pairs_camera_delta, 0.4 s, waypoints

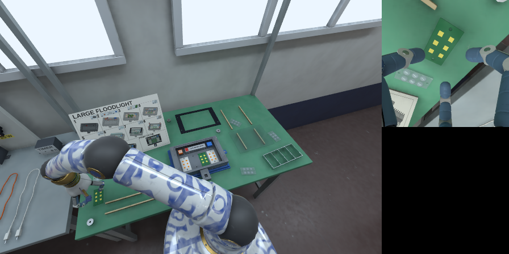R -453 298 734, -1 63 77, -94 26 -22, 62, tips 0 -39 141, 34 20 141, -34 19 141. Base. Camera 1605, 0 -64 -77

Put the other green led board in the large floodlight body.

position x=+3 y=+28 z=+33 rotation rx=+0.4 ry=+0.9 rz=-0.1 grip=-1 thumb thumb_x=+0 thumb_y=+1 thumb_z=-1 index index_x=-1 index_y=-1 index_z=-2 middle middle_x=+1 middle_y=-1 middle_z=-1 | base forward=+0 left=+0 turn_left=+0.0
